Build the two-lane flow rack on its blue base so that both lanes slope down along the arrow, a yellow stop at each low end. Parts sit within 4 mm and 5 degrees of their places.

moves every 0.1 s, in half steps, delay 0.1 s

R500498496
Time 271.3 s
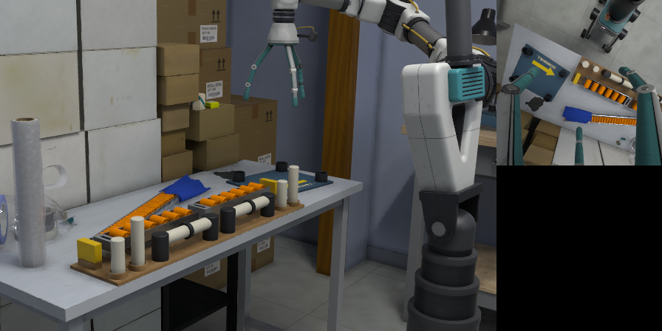C513 R524561709500600500434500424175t500404700i583548700m417548700e606503740

Rt500506500i495497500m505497500
Rt500512500i490494500m510494500
R500500498t500512500i490494500m510494500
Rt500511500i491495500m509495500
Rt500511500i490495500m510495500
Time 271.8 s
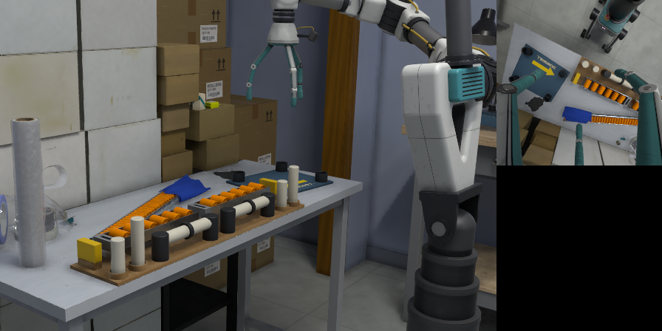C513 R524561709500600500434500424157t500415700i574542700m426542700e606503740

Rt500511500i490495500m510495500
Rt500511500i491495500m509495500
Rt500511500i491494500m509494500
Rt500511500i491494500m509494500
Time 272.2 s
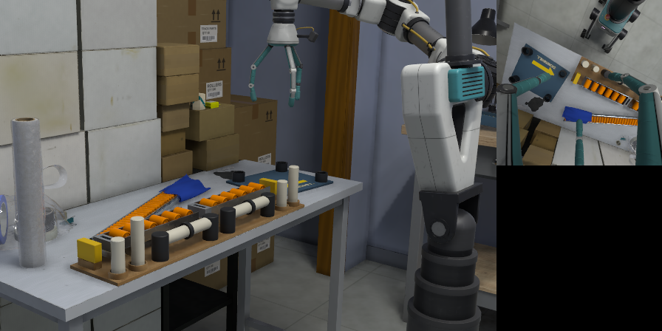C513 R524561709500600500434500424131t500429700i562536700m438536700e606503740

Rt500511500i490494500m509494500
Rt500511500i490495500m510494500
Rt500511500i490494500m510495500
Rt500511500i490494500m510495500
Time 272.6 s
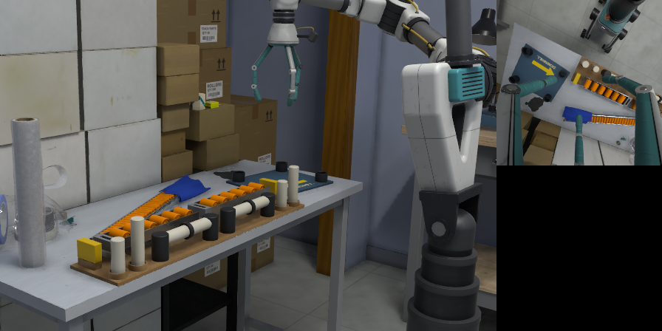C513 R524561709500600500434500424103t500443700i550529700m449529700e606503740

Rt500512500i490494500m510494500
Rt500512500i490494500m510494500
Rt500512500i490494500m510494500
Rt500512500i489494500m511494500
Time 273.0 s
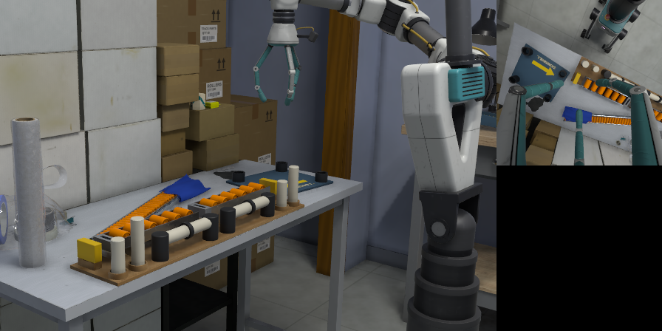C513 R524561709500600500434500424073t500459700i538522700m462522700e606503740

Rt500506500i490494500m510494500
Rt500505500i495497500m505497500
hold
Rt500509498i492495498m508495498
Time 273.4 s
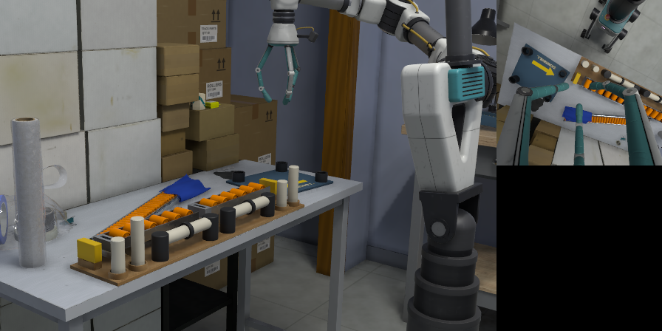C513 R524561709500600500434500424048t500469700i526515700m474515700e606503740

Rt500501500i498499500m502499500
Rt500499500
hold
hold
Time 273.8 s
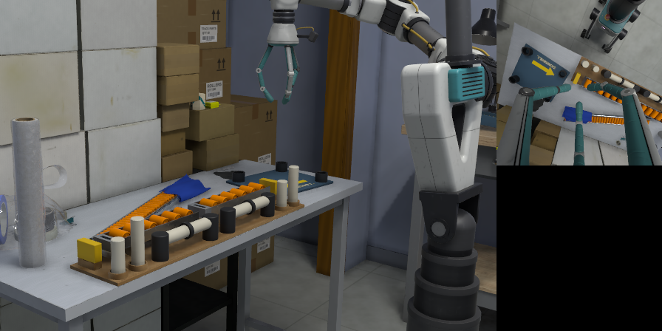C513 R524561709500600500434500424041t500473699i523513700m477513700e606503740

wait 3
R500496494
hold
R500494494
hold
hold
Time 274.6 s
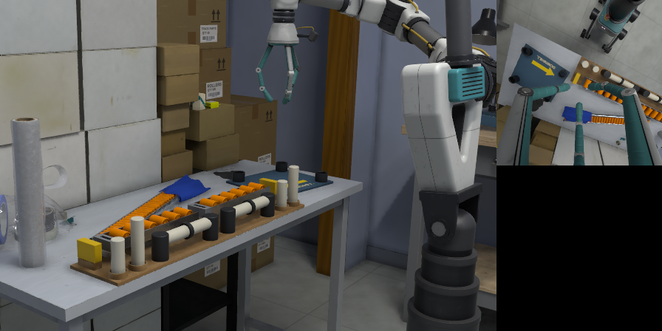C513 R524561709500600500434500424043t500472699i524514700m476514700e606503740

hold
R500500496
hold
Re502500502
hold
Re504486498
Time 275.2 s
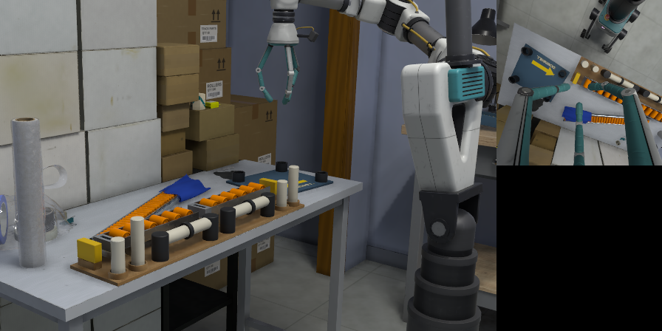C513 R524561709500600500434500424043t500472699i524514700m476514700e606503739

R502502498e506482498
R500502498e508478498
Re506476498
Re506474498
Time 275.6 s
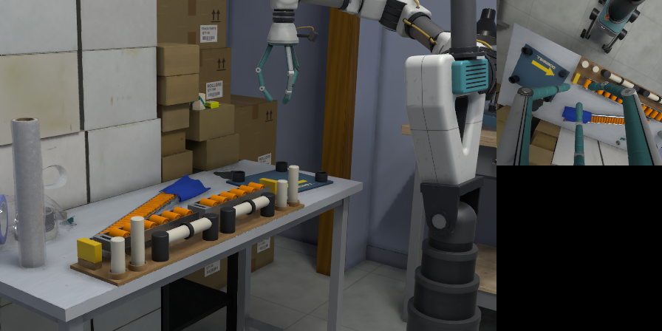C513 R524561709500600500434500424043t500472699i524514700m476514700e607500739

Re508472498
Re506472498
Re504472498
R500498498e504470498
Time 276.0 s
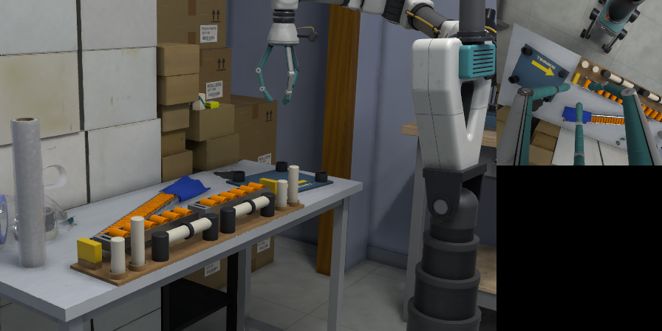C513 R524561709500600500434500424043t500472699i524514700m476514700e608495738

Re504472498
Re502474498
R500498498e504476500
Re502478500
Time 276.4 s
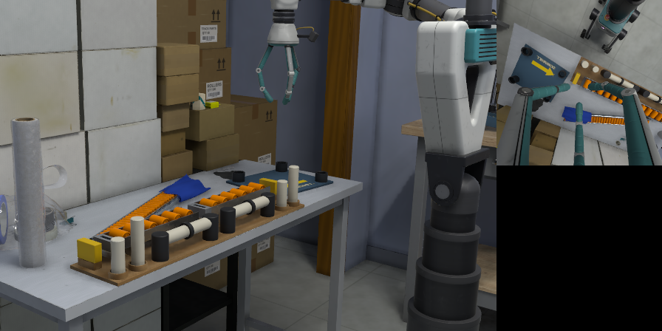C513 R524561709500600500434500424043t500472699i524514700m476514700e608490738

R500496496e502482500
R500496496e502486500
Re504492502
hold
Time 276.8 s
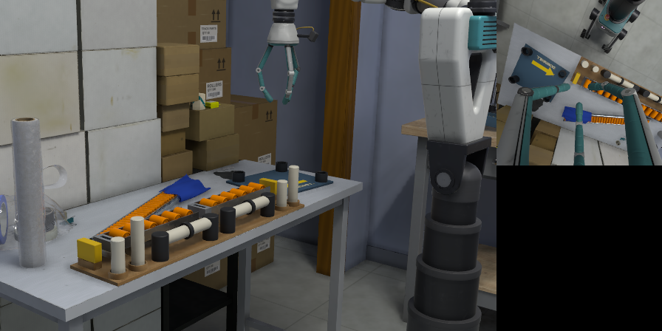C513 R524561709500600500434500424043t500472699i524514700m476514700e608486737

hold
hold
hold
B501502502
